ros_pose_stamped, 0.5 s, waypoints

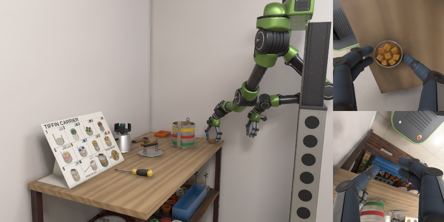R 210 -245 916, 17 13 -98, -59 80 0, 34, tips 0 -26 145, 12 26 147, -12 25 146. L 460 -259 852, 3 16 -99, 92 -39 -3, 58, tips 0 38 146, 12 -37 147, -12 -37 147. Base. Camera -31 1650 1342, 40 -90 -15, -91 -40 2
right_pose: {position: {x: 0.2098, y: -0.2446, z: 0.9163}, orientation: {x: -0.311, y: 0.945, z: 0.034, w: 0.099}}
right_gripper: {position: 0.0344}
right_thumb: {thumb_x: 0.0000, thumb_y: -0.0259, thumb_z: 0.1454}
right_index: {index_x: 0.0115, index_y: 0.0257, index_z: 0.1468}
right_middle: {middle_x: -0.0115, middle_y: 0.0255, middle_z: 0.1464}
left_pose: {position: {x: 0.4596, y: -0.2588, z: 0.8515}, orientation: {x: -0.832, y: -0.550, z: -0.057, w: 0.058}}
left_gripper: {position: 0.0577}
left_thumb: {thumb_x: 0.0000, thumb_y: 0.0380, thumb_z: 0.1457}
left_index: {index_x: 0.0115, index_y: -0.0370, index_z: 0.1467}
left_middle: {middle_x: -0.0115, middle_y: -0.0368, middle_z: 0.1467}
base: {forward: 0.0000, left: 0.0000, turn_left: 0.000}

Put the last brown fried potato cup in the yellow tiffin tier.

right_pose: {position: {x: 0.2093, y: -0.2451, z: 0.9169}, orientation: {x: -0.311, y: 0.945, z: 0.034, w: 0.099}}
right_gripper: {position: 0.0341}
right_thumb: {thumb_x: 0.0000, thumb_y: -0.0255, thumb_z: 0.1455}
right_index: {index_x: 0.0115, index_y: 0.0256, index_z: 0.1466}
right_middle: {middle_x: -0.0115, middle_y: 0.0256, middle_z: 0.1463}
left_gripper: {position: 0.0279}
left_thumb: {thumb_x: 0.0000, thumb_y: 0.0237, thumb_z: 0.1440}
left_index: {index_x: 0.0115, index_y: -0.0246, index_z: 0.1456}
left_middle: {middle_x: -0.0115, middle_y: -0.0254, middle_z: 0.1457}
base: {forward: 0.0000, left: -0.0004, turn_left: 0.000}
